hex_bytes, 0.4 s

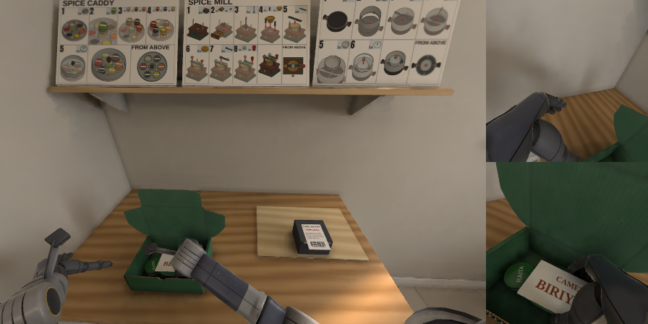R -220 626 409, -34 94 -1, -1 1 100, 63, tips 14 5 125, 21 84 126, 4 83 126, -12 83 122, -27 90 109. L -405 459 302, 11 70 71, 99 0 -15, 96, tips 15 12 123, 21 -106 124, 4 -106 125, -13 -107 122, -28 -104 102. Base. Camera 673, 0 48 88, 100 0 0

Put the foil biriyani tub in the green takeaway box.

7C57FA8BA80E7FF7E47C78087598047FF8448057F583080880281E80C800800800800800800800800800000800800800800800800800800800800800800800800800800800800
